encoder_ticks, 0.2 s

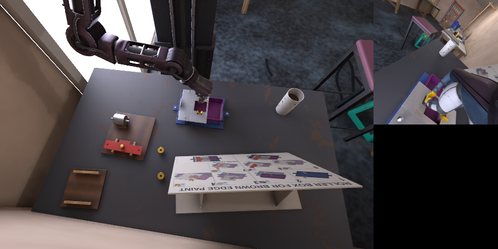R joints 17 21 -91 105 17 -48 1, 161 103 75, -1 -2 -100, 3 100 -2, 7, tips 13 26 104, 13 52 105, 6 37 53, -8 35 47, -18 35 43. Torso joints 903. Base. Camera 575 107 694, -41 -7 -91, -14 99 -1
2245,2288,1016,3245,2243,1497,2058,7,13,26,104,13,52,105,6,37,53,-8,35,47,-18,35,43,903,0,0,2048

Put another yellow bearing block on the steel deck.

2243,2289,1017,3244,2240,1499,2059,0,16,48,96,16,30,96,6,37,53,-8,34,48,-18,35,43,903,0,0,2048
